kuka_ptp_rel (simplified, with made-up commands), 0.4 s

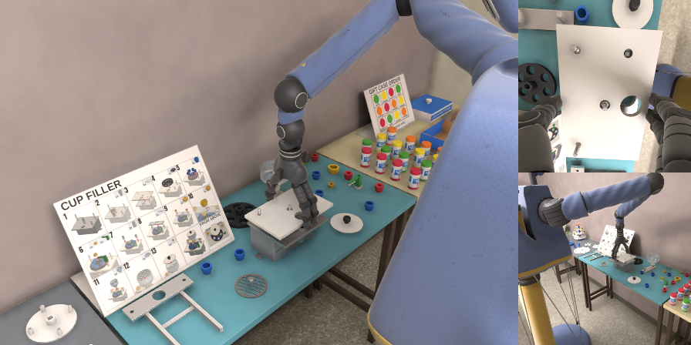R joints 107 31 -126 119 -61 -1 -6, 640 -150 148, 1 -2 -100, -100 1 -1, 141, tips 0 -82 178, 15 81 179, -15 82 179. Torso joints 796. Base. Camera -128 696 961, 62 -59 -52, -69 -72 -1

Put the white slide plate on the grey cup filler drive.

PTP_REL {A1 -2.98, A2 1.10, A3 2.73, A4 -0.69, A5 -2.23, A6 -1.49, A7 -1.09}
GRIP(126.1)
